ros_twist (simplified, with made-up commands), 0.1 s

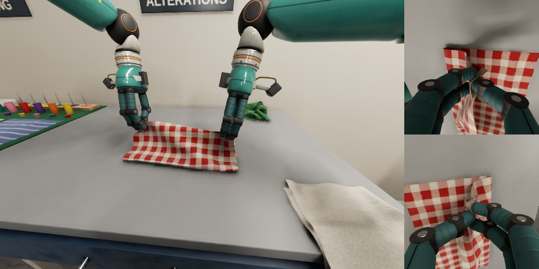R 492 -25 837, -23 17 -96, -97 7 24, 0, tips 0 -5 142, 12 8 145, -12 3 144. L 520 215 837, -26 -11 -96, 96 -13 -24, 0, tips 0 4 145, 12 -2 146, -12 -4 148. Base. Head 6 28. Camera 193 9 992, 87 9 -48, 10 -100 0

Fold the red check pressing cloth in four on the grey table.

right_twist: {linear: {x: 0.081, y: -0.001, z: -0.049}, angular: {x: -0.05, y: 0.06, z: -0.08}}
right_gripper: {position: 0.000}
right_thumb: {thumb_x: 0.000, thumb_y: 0.000, thumb_z: 0.000}
right_index: {index_x: 0.000, index_y: 0.000, index_z: 0.000}
right_middle: {middle_x: 0.000, middle_y: 0.000, middle_z: 0.000}
left_twist: {linear: {x: 0.097, y: 0.002, z: -0.049}, angular: {x: 0.07, y: 0.05, z: -0.07}}
left_gripper: {position: 0.000}
left_thumb: {thumb_x: 0.000, thumb_y: 0.000, thumb_z: 0.000}
left_index: {index_x: 0.000, index_y: 0.000, index_z: 0.000}
left_middle: {middle_x: 0.000, middle_y: 0.000, middle_z: 0.000}
cmd_vel: {linear: {x: 0.000, y: 0.000}, angular: {z: 0.00}}
head: {pan: 0.00, tilt: 0.00}
